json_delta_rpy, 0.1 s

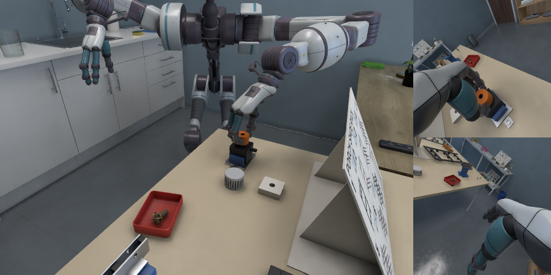R 593 -359 982, 0 0 -100, 100 0 0, 119, tips 21 -14 152, 30 130 154, 6 130 155. L 759 166 846, 1 1 -100, -74 68 0, 34, tips 22 -32 153, 34 -87 154, 9 -85 154. Base. Camera 1468 124 1240, -86 -9 -50, -11 99 0

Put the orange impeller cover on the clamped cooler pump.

{"left": {"position": {"x": 0.5, "y": -0.3, "z": 0.0}, "rotation": {"roll": -0.1, "pitch": 0.1, "yaw": -6.8}, "grip": 0.16}}
